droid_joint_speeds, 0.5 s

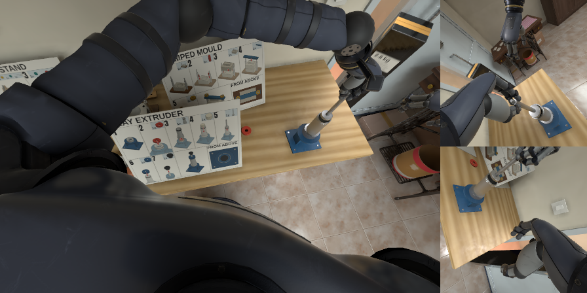R joints 48 68 -53 74 109 -54 -82, 578 -461 262, 30 -13 -95, 42 91 1, 65, tips 15 7 124, 23 87 125, 6 87 125, -10 40 66, -21 40 60. L joints 87 -5 -99 69 78 -43 19, 537 -222 316, 2 -4 -100, -47 88 -4, 3, tips 15 -36 124, 23 -54 126, 6 -53 125, -10 -43 56, -22 -42 51. Torso joints 893. Base. Head 18 68. Camera 104 18 759, 36 12 -93, 31 -95 0

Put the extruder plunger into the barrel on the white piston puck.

[0.01, 0.01, 0.00, 0.01, -0.01, -0.01, 0.02, 0.32, 0.000, 0.000, 0.000, 0.000, 0.000, 0.000, 0.000, 0.000, 0.000, 0.000, 0.000, 0.000, 0.000, 0.000, 0.000, -0.13, 0.01, 0.12, -0.01, -0.14, -0.07, -0.03, 1.00, 0.000, 0.000, 0.000, 0.000, 0.000, 0.000, 0.000, 0.000, 0.000, 0.000, 0.000, 0.000, 0.000, 0.000, 0.000, -0.008, 0.000, 0.000, 0.000, 0.00, 0.00]
